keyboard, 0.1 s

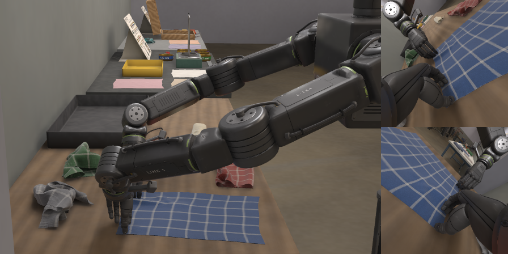R -133 557 1326, 0 100 0, 3 0 -100, 31, tips 12 18 105, 18 61 105, 4 61 105, -11 61 102, -23 63 92. L -142 557 1133, 0 100 0, 4 0 -100, 31, tips 13 -18 104, 17 -61 105, 4 -61 105, -10 -62 102, -23 -63 92. Base. Camera 570, 0 27 96, 100 -1 0

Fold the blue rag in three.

R> s1 x3 thumb 0 5 -1 index 0 -2 0 middle 0 -1 0 ring 0 -3 0 little 0 -3 0 L> x2 thumb 1 -5 -1 index 1 1 1 middle 0 1 0 ring 0 3 0 little 0 2 0
